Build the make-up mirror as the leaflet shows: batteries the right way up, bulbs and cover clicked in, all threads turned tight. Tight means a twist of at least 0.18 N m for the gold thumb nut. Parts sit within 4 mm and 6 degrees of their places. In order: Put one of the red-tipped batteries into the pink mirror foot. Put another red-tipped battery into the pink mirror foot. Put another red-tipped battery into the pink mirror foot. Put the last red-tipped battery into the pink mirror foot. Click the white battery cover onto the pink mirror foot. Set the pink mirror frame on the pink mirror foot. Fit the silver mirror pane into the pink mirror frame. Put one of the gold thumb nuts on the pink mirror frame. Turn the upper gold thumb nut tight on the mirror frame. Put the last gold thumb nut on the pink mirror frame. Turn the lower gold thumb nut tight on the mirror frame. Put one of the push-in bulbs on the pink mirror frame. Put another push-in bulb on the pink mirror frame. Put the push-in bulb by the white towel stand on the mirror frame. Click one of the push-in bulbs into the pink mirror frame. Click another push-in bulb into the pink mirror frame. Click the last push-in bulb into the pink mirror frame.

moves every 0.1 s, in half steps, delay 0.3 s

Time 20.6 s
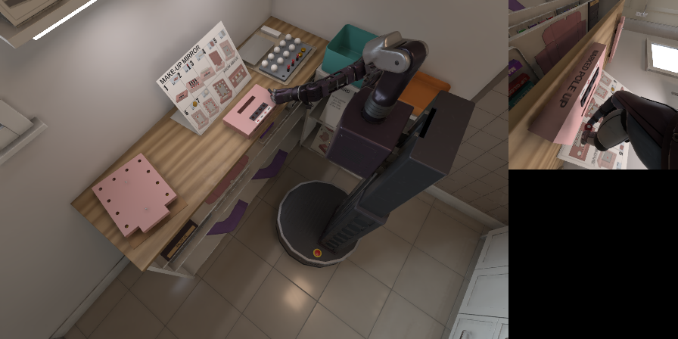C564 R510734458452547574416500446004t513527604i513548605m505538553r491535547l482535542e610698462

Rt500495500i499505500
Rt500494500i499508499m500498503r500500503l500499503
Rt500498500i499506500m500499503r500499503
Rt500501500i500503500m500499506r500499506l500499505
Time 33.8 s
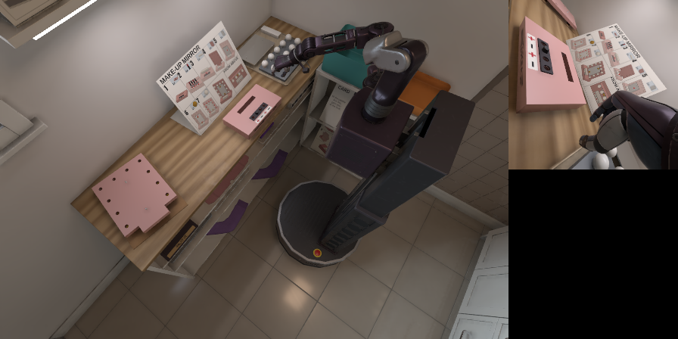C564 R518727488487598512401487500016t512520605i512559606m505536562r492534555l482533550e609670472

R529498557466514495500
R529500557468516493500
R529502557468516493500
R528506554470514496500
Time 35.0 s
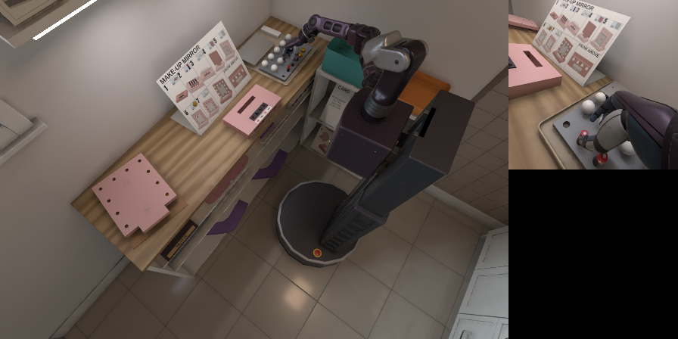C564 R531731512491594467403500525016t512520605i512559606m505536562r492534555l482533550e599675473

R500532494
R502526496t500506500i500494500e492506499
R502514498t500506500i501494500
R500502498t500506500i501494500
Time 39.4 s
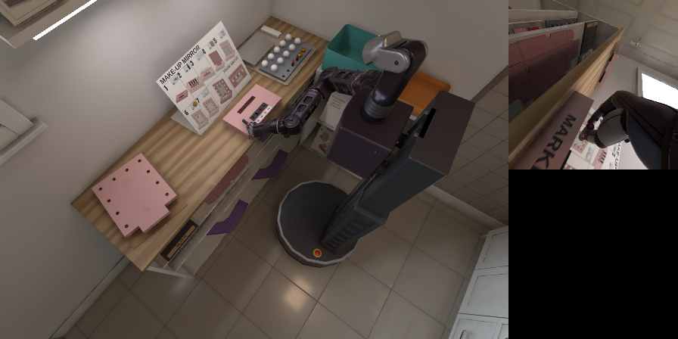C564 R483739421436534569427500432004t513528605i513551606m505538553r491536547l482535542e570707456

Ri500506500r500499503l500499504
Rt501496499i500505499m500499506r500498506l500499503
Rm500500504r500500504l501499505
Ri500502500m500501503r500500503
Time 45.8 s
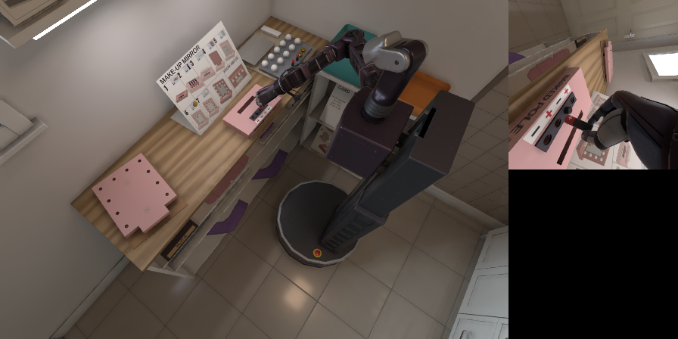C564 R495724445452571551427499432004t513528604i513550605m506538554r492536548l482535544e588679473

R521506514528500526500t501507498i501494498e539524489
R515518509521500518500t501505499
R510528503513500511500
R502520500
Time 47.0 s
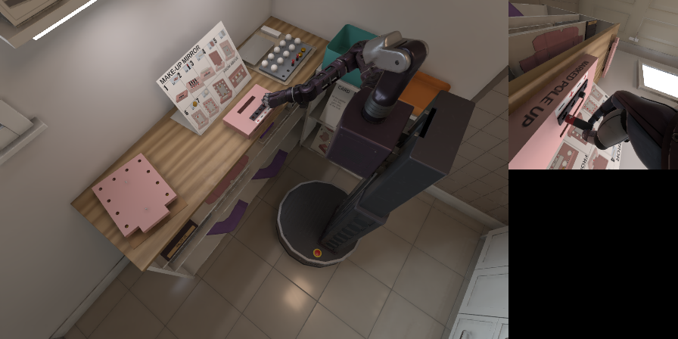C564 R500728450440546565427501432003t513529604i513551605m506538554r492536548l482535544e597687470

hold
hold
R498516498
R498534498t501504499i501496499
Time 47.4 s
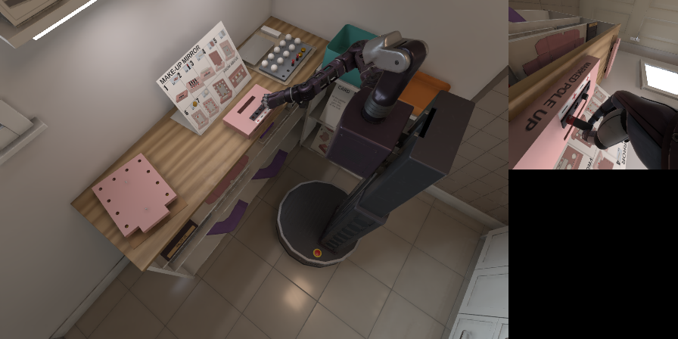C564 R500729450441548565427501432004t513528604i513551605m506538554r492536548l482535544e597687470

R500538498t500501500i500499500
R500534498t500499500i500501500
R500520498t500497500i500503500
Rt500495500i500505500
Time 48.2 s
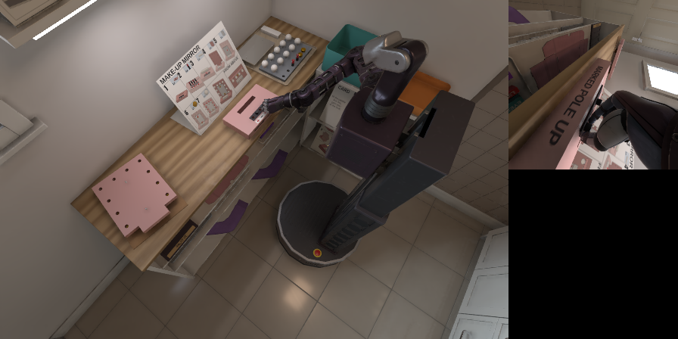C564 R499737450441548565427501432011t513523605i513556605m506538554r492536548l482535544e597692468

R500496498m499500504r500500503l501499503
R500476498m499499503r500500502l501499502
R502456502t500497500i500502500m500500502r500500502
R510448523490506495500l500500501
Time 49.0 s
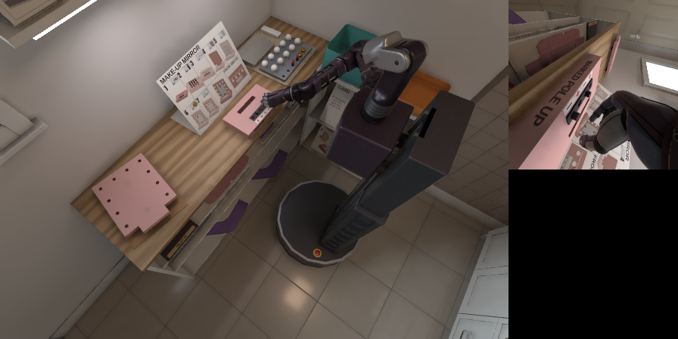C564 R502728455445554564424499435016t513519605i513559606m505537562r492535554l482533549e600684471

R536496575471518488500r500500501
R536496573471518488500
R536496573469518485500
R536494573469518485500
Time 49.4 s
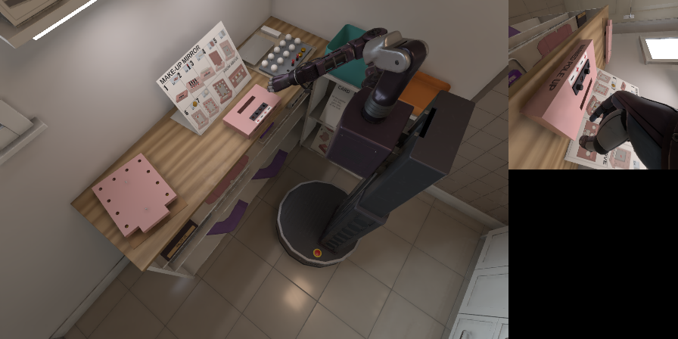C564 R510727471459572556416494446016t513519605i513559606m505536562r492534555l482533550e609674472

R536496575471520488500
R538496575469520487500
R536496573469518485500
R536496573469518485500e490488505
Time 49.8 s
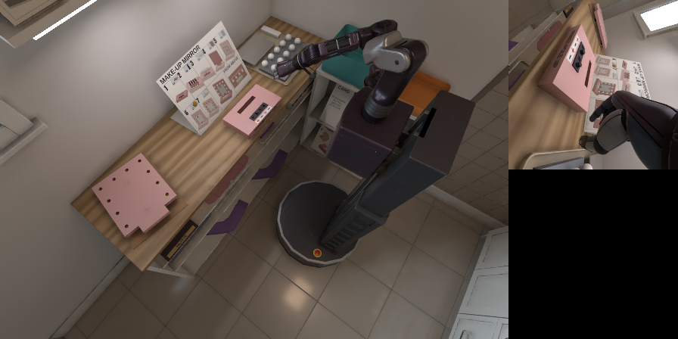C564 R519727487473586543409492460016t513519605i513559606m505536562r492534555l482533550e613667472

R534496571471518488500
R536496573471518488500
R536498573469518487500
R536498575469518487500
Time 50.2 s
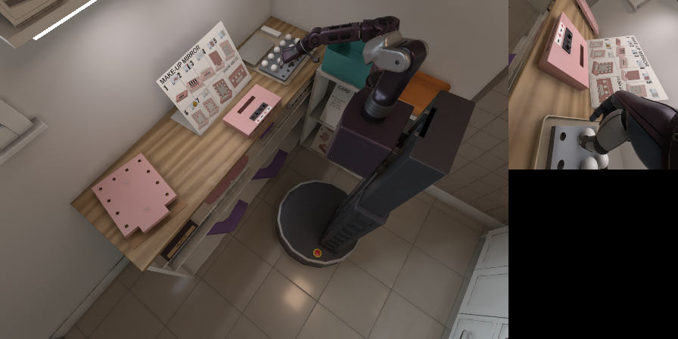C564 R527727503487596526404494474016t513519605i513559606m505536562r492534555l482533550e611664472

R532502569473518488500
R522514546483512491500
R512524523490506495500
R505518506498504498500
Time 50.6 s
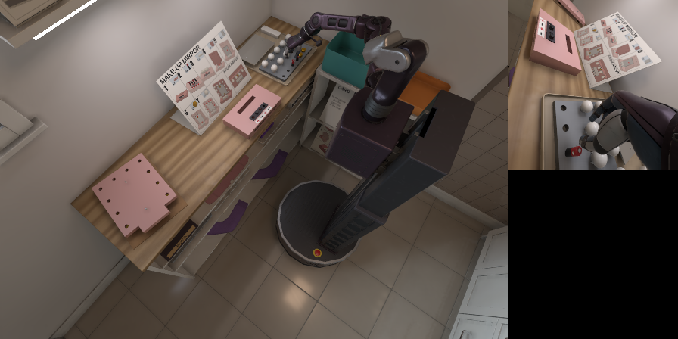C564 R535727518497600505401498488016t513519605i513559606m505536562r492534555l482533550e602667474

R502508500500502498500
R502500498
hold
R500500498
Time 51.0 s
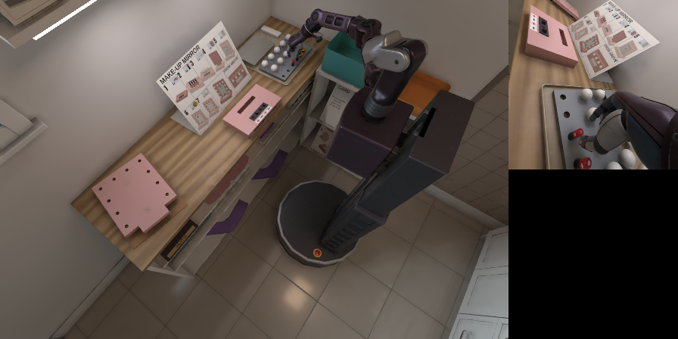C564 R537731521500600500400500491016t513519605i513559606m505536562r492534555l482533550e598669474

R502514496
R502528496t500505500i500494500
R502532496
R500530498t500505500i500494500
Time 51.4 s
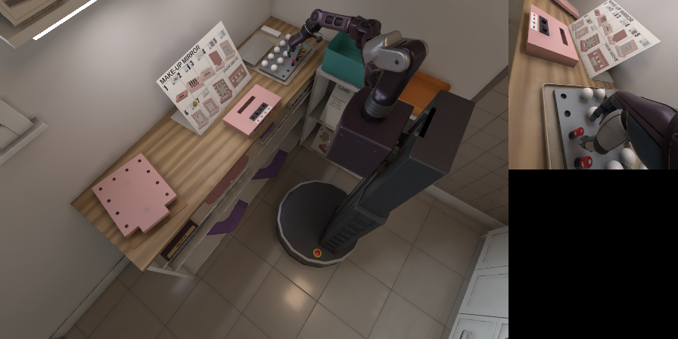C564 R537732521500600500400500491016t513519605i513559606m505536562r492534555l482533550e598669474

R500516498t499504500i500494500
R500504498t499504500i500494500
R500500496t500505500i501493500
Rt501503499i501496498
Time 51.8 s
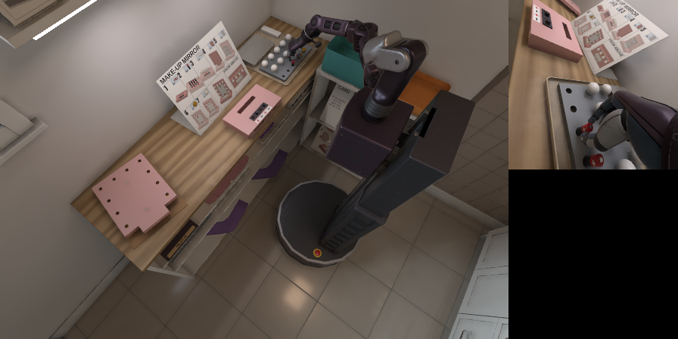C564 R538738521500600500400500491007t513525605i513552606m505536562r492534555l482533550e596673474

Rt501508497i501490496m500500498r500500499l500500499
Rt501514495i502486494m500500497r500500497l501500498
R500494498t502516495i503485494
R500478498m500500497r500500498l501500498
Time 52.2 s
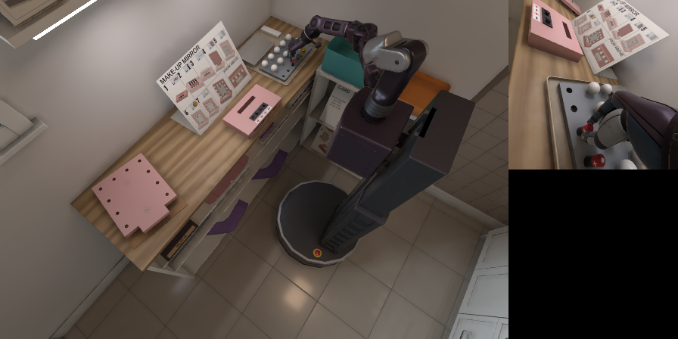C564 R538738521500600500400500491004t513526605i513549606m505537562r492534555l482533550e596673474

R500458496r500500498l500500498
R497434490m500500497r500500498l500500498e522464502
R488424477r500500498l500500498
R470446445500502500500
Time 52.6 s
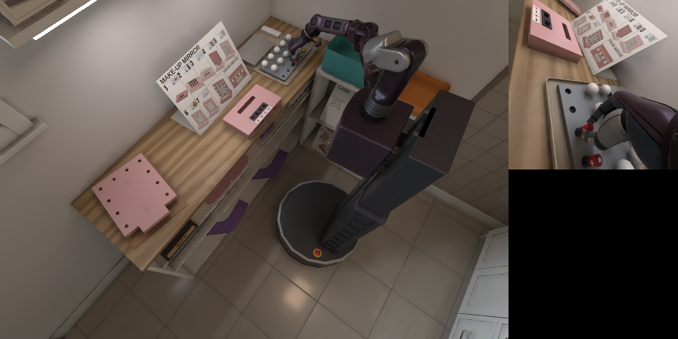C564 R538734521500600500400500491003t512527604i515548606m505537558r492534552l483533547e598671474

R455474416m500500498r499500498l500501498
R446492401
R442496397t503514495m500500498r500501498
R442498397500502500500e496490502
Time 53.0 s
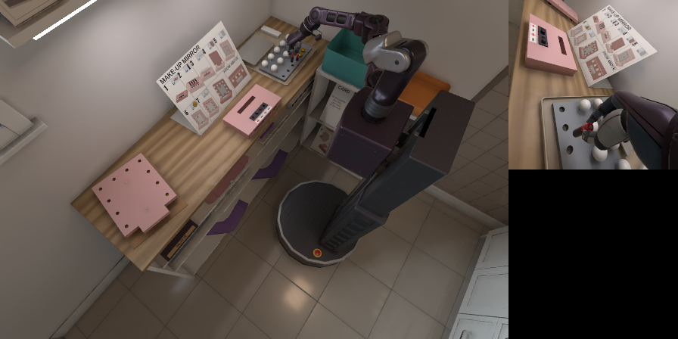C564 R532723511500600501400500492003t512527604i515548606m505537556r492534550l482533545e604664474

R444498399m500501498l500501499e484486505
R444496397498502502500
R444498399r499501499
R444498399
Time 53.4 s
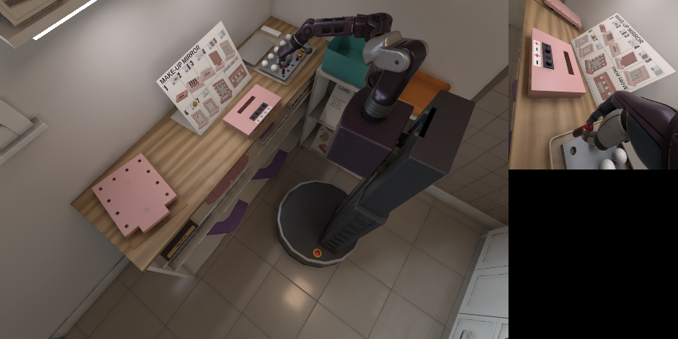C564 R520723489501600501400501492003t513527604i515549606m505537554r492535548l482534544e604662474

R442498397500502500500
R442498395
R444500399t504514496l500501499e432500500
R449502408498502500500e428500496
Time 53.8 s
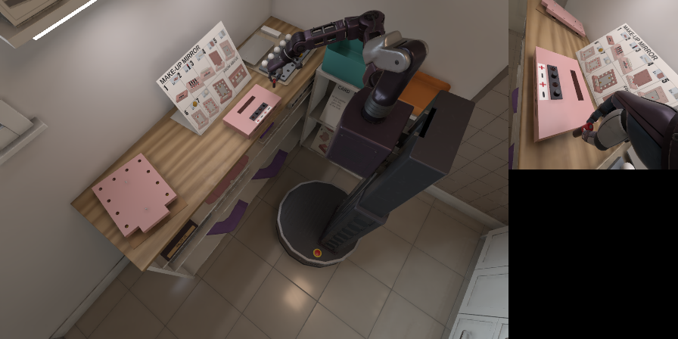C564 R507722468500600501400500493003t513527604i515549606m505538553r491536547l482535543e594661475

R456504420
R470516445
R486526473
R497520490
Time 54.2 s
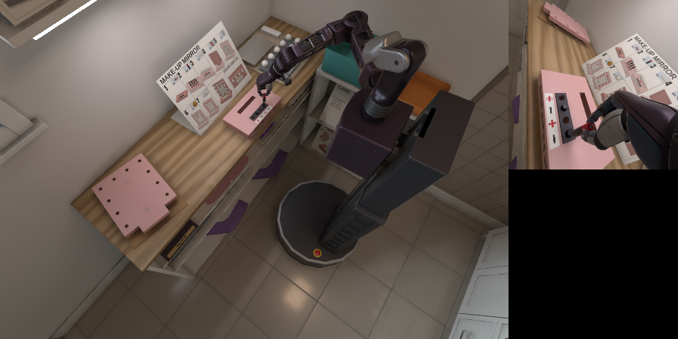C564 R497723449501600500400501495003t514527604i515549606m505538553r491536547l481536543e580662475

hold
hold
hold
R498504500502500500500
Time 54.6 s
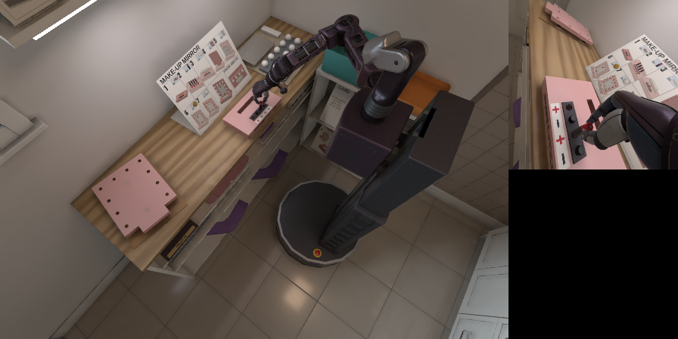C564 R495727446500600500400500495003t514527604i515549606m505538553r491536547l481536543e576664474

R498508500504500498500
R498510500
R498508500
R500504498
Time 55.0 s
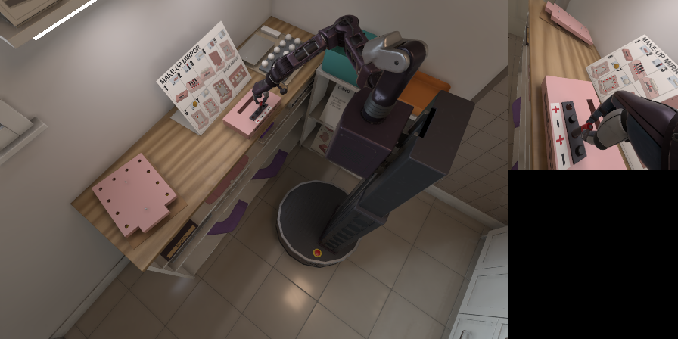C564 R494728446501600501400501495003t514527604i515549606m505538553r491536547l481536543e576665474

hold
hold
hold
R500516498
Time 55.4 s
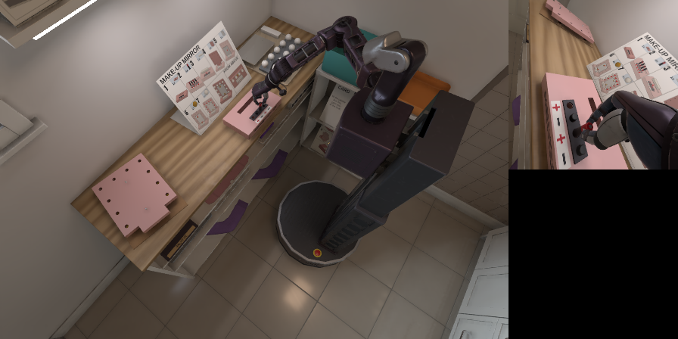C564 R494729446501600502400501495003t514527604i515549606m505538553r491536547l481536543e575665474

R500532498t503511497i501488496
R500538498t501504499i500496499
R500532498t500499500i500501500
R500518498t500497500i500503500
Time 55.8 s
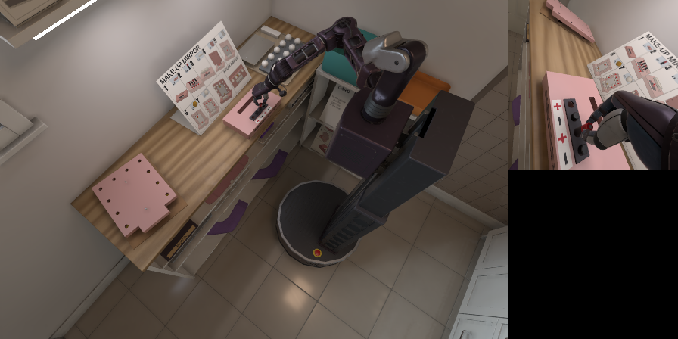C564 R494732446501600502400501495004t514527604i515549606m505538553r491536547l481536543e575667474

Rt500495500i500505500
Rt499494500i499508500m500499504r500500501l500499503
Rt499497500i499509499m500500505r500498505l501498504
Ri498508499m500500506r500499504l501497504
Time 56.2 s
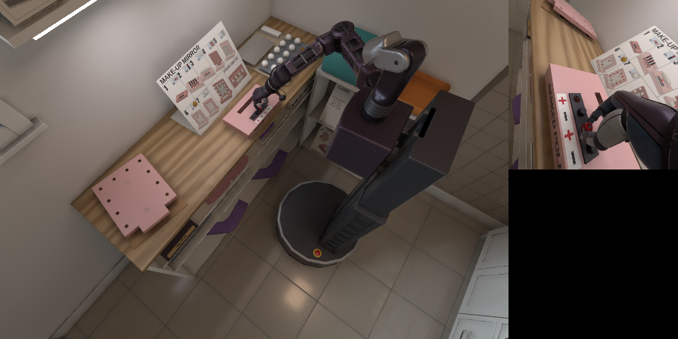C564 R494737446501600502400501495008t514524605i515551606m505538553r491536547l481536543e574670473

Rt499501500i497505499m500500505l501499504
R500496498i498499500m500499504r500500502
R500478496i499497501l500500502
R502458500502502500500t499498500i500498501m500500502r500499503e508470505
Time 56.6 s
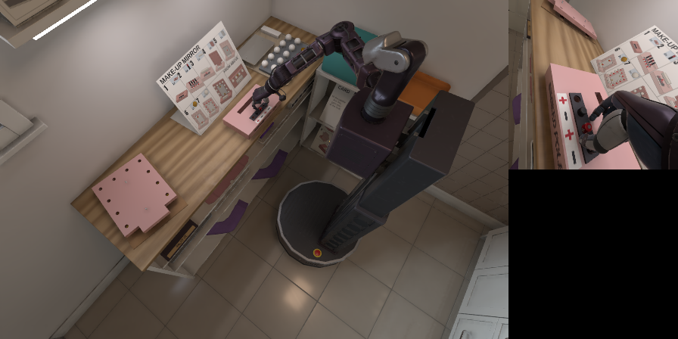C564 R494737446501600502400501495015t513521605i513561605m505537559r491534551l482533547e574670473

R516452523506504498500t500498500l500500501
R532458549508506499500r500500502
R544474570512506499500
R550490580514508499500
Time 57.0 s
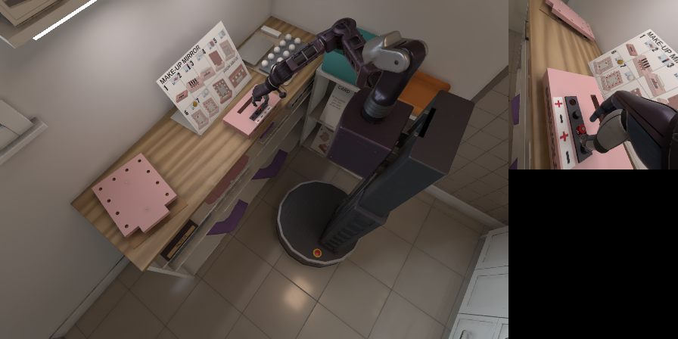C564 R497729450502600505400502497015t513520605i512559606m505536562r491534555l482533549e577665474

R551498584516510497500
R551500584516510497500
R553498585516510497500
R553498587518510497500e554492496
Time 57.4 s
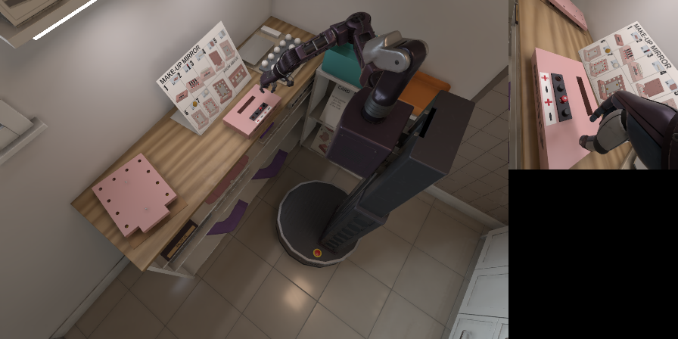C564 R506727465503599513400502502016t513519605i512559606m505536562r491534555l482533550e590663475

R553500587518510499500e551492494
R551500584516508499500
R551498584516508497500
R553498587516510497500
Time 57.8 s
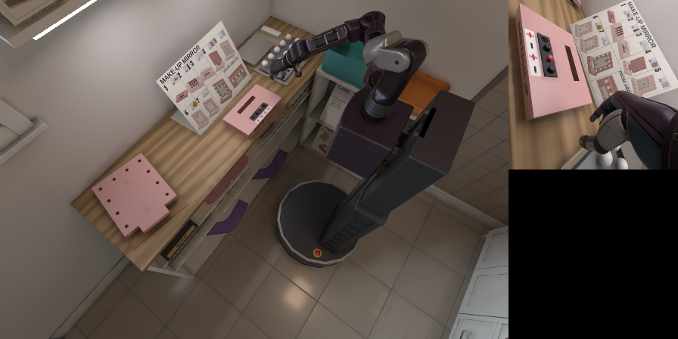C564 R517727484505597525401503510016t513519605i512559606m505536562r491534555l482533550e601661474

R553500587516510499500
R551500584516510499500
R553498587518510497500
R551498586518510497500
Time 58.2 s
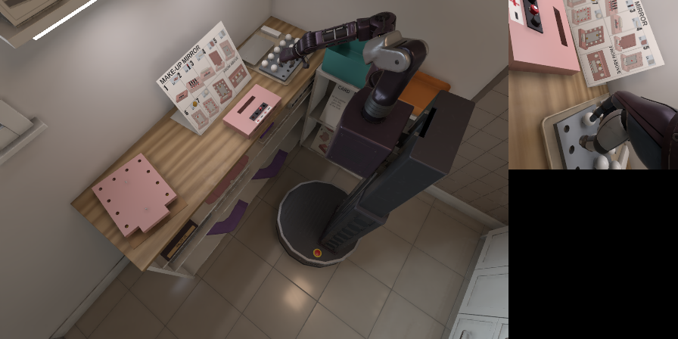C564 R529727503508593535401502516016t513519605i512559606m505536562r491534555l482533550e610662473

R550502580516508499500
R544506570514508499500
R528516546
R512524521504502500500
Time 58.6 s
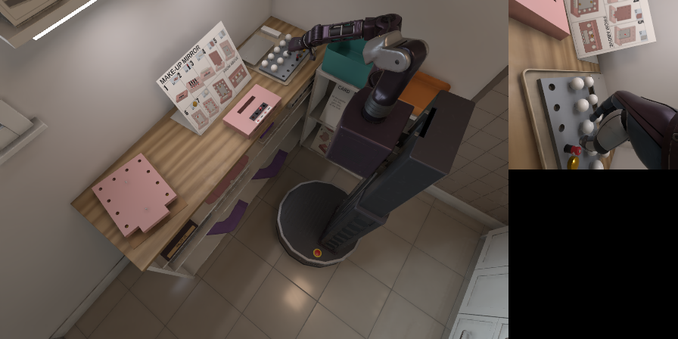C564 R540727522512588545403501523016t513519605i512559606m505536562r491534555l482533550e614663471

R504518504
hold
hold
hold
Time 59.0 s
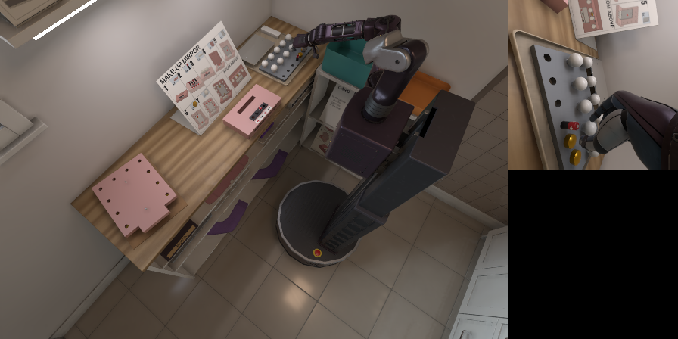C564 R544731529513587548403500526016t513519605i512559606m505536562r491534555l482533550e613664471

hold
R496514500
R496530502t500506500i501493500
R496534502
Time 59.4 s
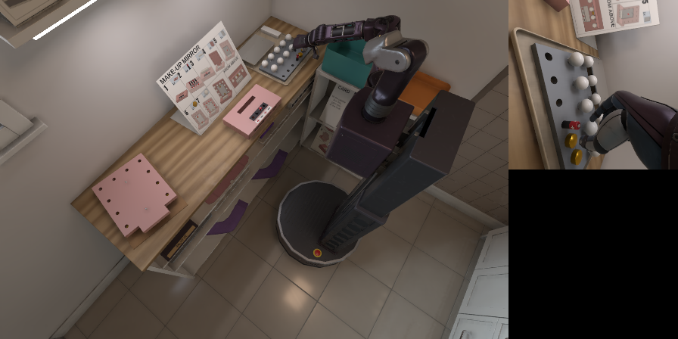C564 R544731529513587548403500526016t513519605i512559606m505536562r491534555l482533550e613664471

R498528500t500506500i501493500e484502505
R500516498t500505500i500493500
R500504498t500505500i500493500
Rt500502499i500496499
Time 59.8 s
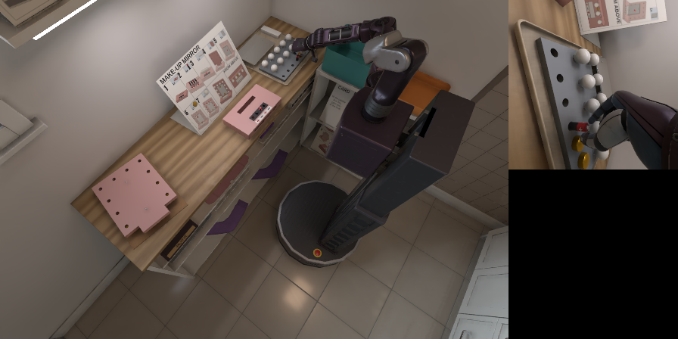C564 R544737530513587548403500525007t513525605i513552606m505537562r491534555l482533550e610666472

Rt500506498i501492497m500500499
Rt501512496i502487495m500500497r500500497l501500498
Rt502517494i503484493
R500496496i503485494m500500497
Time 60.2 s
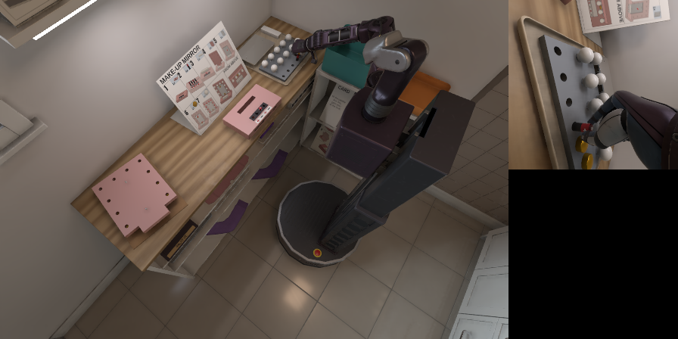C564 R544738530513587548403500526004t513526605i513549606m505537562r491534555l482533550e609665473

R500480496i503485494m500500497r500500498l500500498
R498460496r500500498
R498440494t501515495m500500497r500500498l500500498
R493432485502498500500
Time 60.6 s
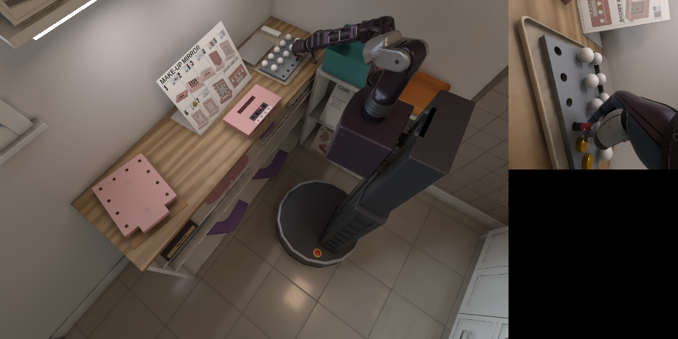C564 R544737529513587548403500525002t513528604i515549606m505537558r491534552l482533547e610665472

R477446458502492500500t502515495i501484494m500500498r500500498l501501498
R460470428500486498500m500500498r500501498
R447486413500484498500
R445496407500482500500t503515495m500501498r500501498l500501499
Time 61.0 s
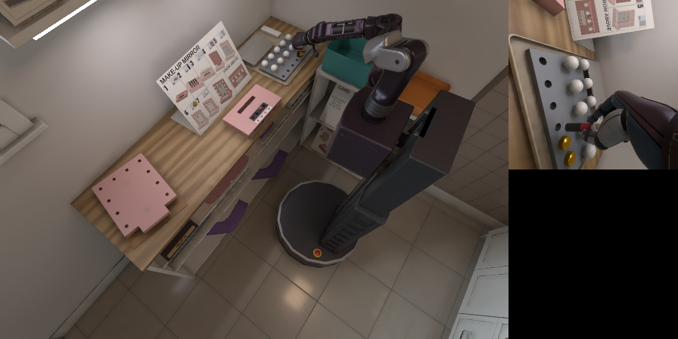C564 R541725526511586549403500523002t512528604i515549606m505537555r492534550l482533545e614662471

R445500407498482500500
R447500407498482500500
R445500407500482500500e469498509
R445500407500482500500e461496511
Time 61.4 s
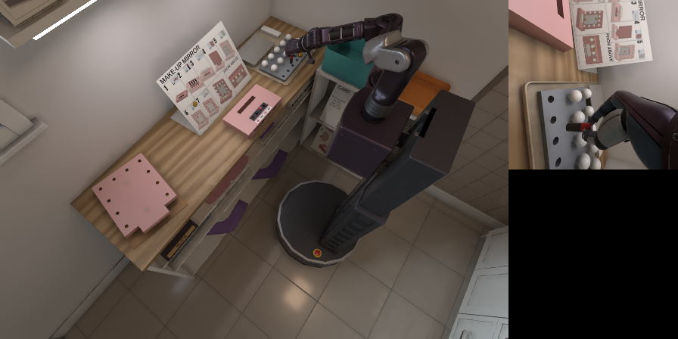C564 R530723507506586550401500511003t513528604i513548606m505538553r492535548l482535544e613662472

R445500407500482500500
R445500407500482500500
R447500407498482500500
R445498407498482500500
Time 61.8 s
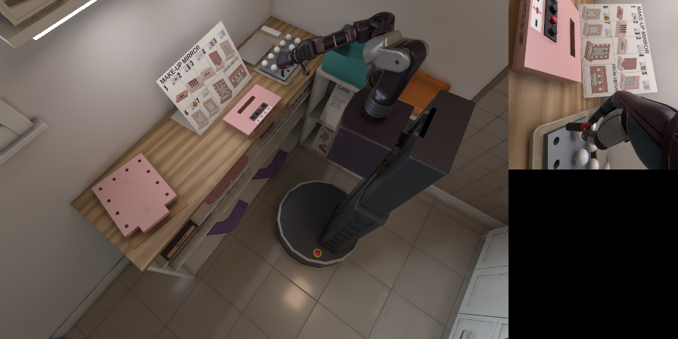C564 R518723488499586551400500497003t513528604i513548606m505538553r492535548l482535543e604662474

R447500407500482500500e435502505
R446500405500480500500e424500500
R445498407500480500500
R445498407500482500500
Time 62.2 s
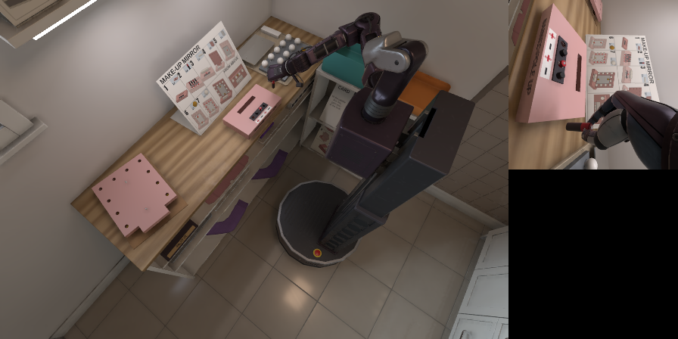C564 R507723468492586550401500484003t513528604i513548606m505538553r492535548l482535543e591663475

R447500407500482500500
R447500407498482500500
R453502416498484500500e425504480
R461508433500486500500e438506479
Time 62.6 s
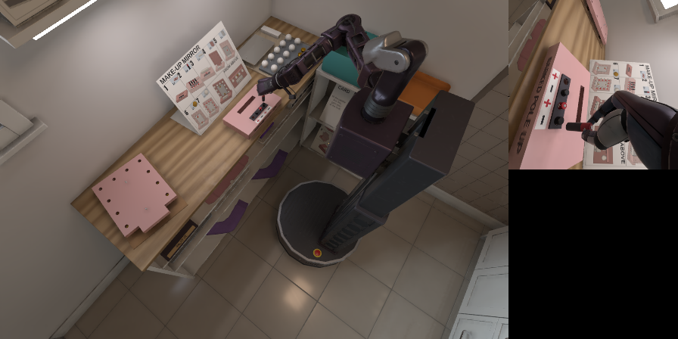C564 R495723449486586549404501471003t513528604i513548606m505538553r492535548l482535543e574665474

R476518456e459510485
R490524479500496502500e485518493
R499518492
R500506496500498500500
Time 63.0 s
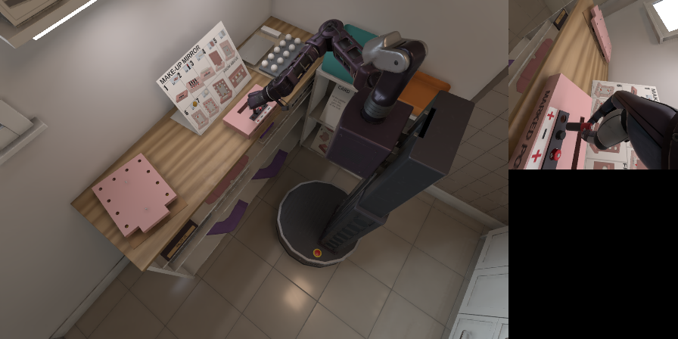C564 R486726434482586547408501462003t513528604i513548606m505538553r492535548l482535543e561666469

hold
hold
R500500500498500502500
R502502502498500504500
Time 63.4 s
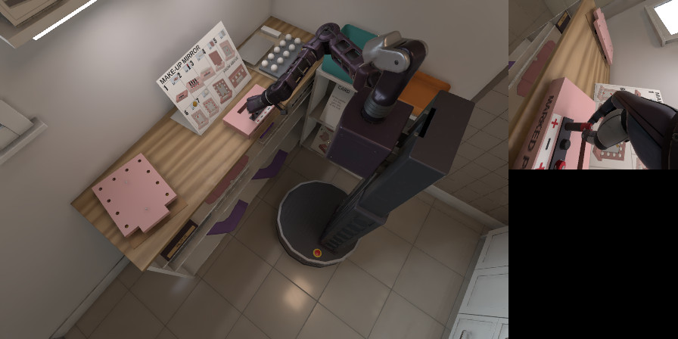C564 R486727434481587546408501461003t513528604i513548606m505538553r492535548l482535543e560668469

R502506500
R500508498
hold
hold
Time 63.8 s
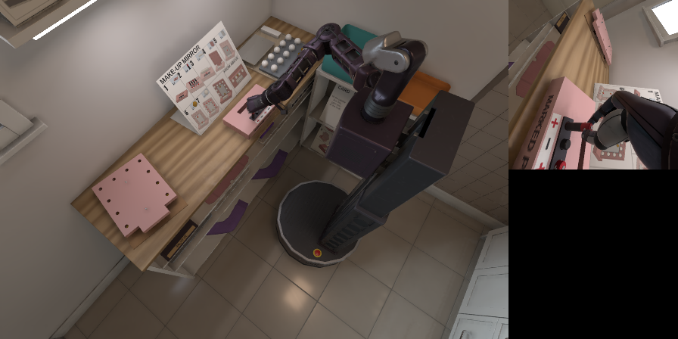C564 R486728434479587545408499461003t513528604i513548606m505538553r492535548l482535543e561669469

hold
R500516498t501515495i503484493r500501499l500500499
R500532498t500511496i502488495
R500538498t500504499i500496499r499500500l500500501
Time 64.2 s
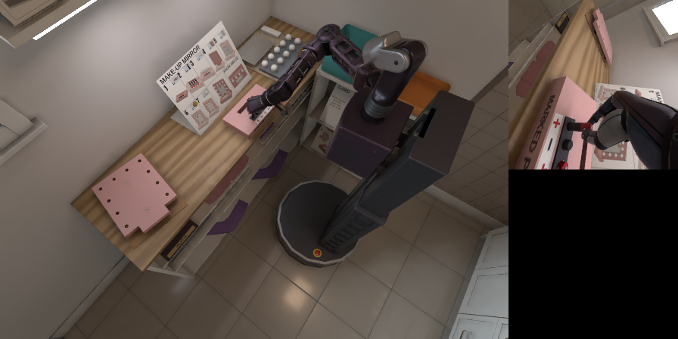C564 R486729434479587545408499461003t513528604i513548606m505538553r492535548l482535543e561669469

R502532496t500499500i499501500r500499501l500500501
R502520496t500497500i499503500
Rt500495500i499504500
Rt500493500i499509499m500498503r500499502l501498502
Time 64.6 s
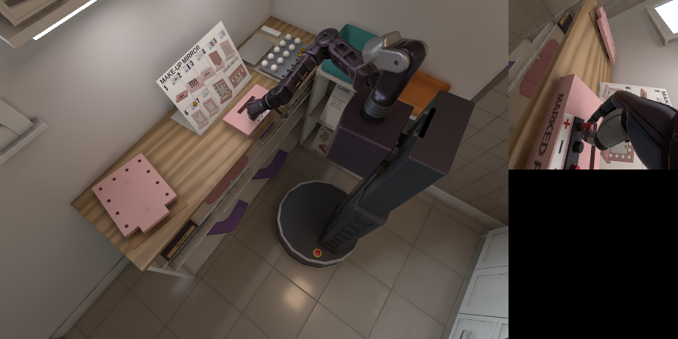C564 R486736434479587545408499461005t513527604i514550606m505538553r491535548l482535544e561674468

Rt500492500i499510499m500499503r500499505l500499503
Rm500499506l500499504
Rt501495500i500501500m500500505
R500500500t501495500i500498500m500500505r500500502l501499503
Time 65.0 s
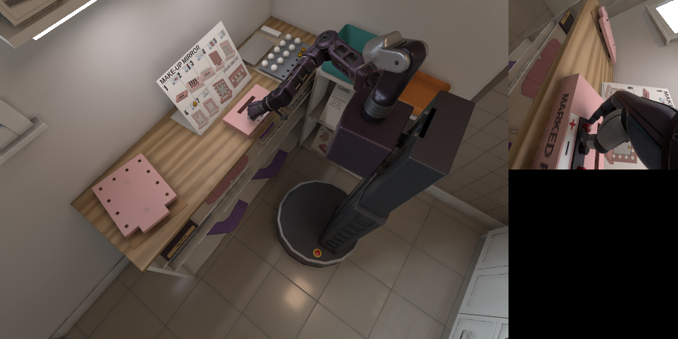C564 R486737434479587545408499461013t512521604i513557605m505536555r492534550l482533545e561675468

Rt501495501m500500502r500500502
Ri500498500m500500502
Rr500500501l500500501
R500494500
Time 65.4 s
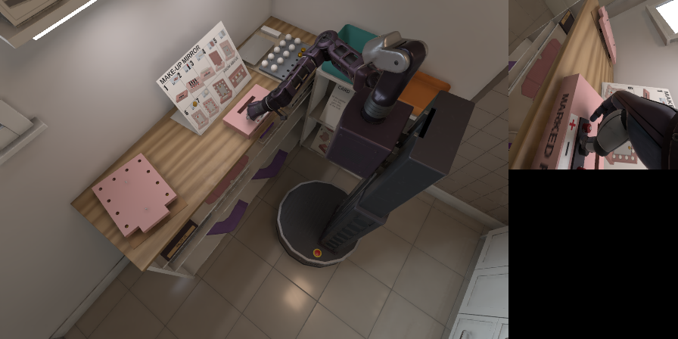C564 R486737434479587545408499461015t513519604i512559605m505536561r492533554l482533549e561675468

R500474500
R500456498t499496501
R500452498t498499500
R500460496t499505500e500470504
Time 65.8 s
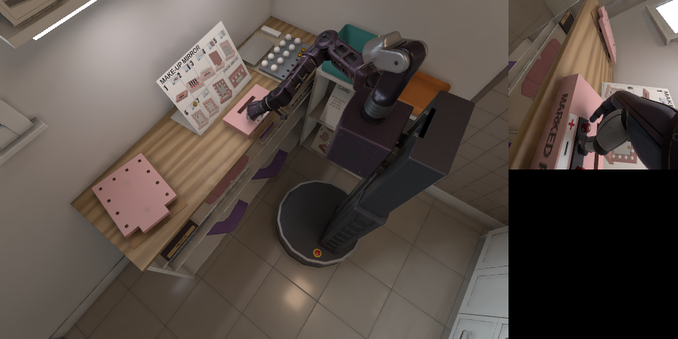C564 R486735434479587545408499461017t514517605i512558605m505536562r492533555l482533550e561674469

R500478498t499506499
hold
hold
Rt500501500
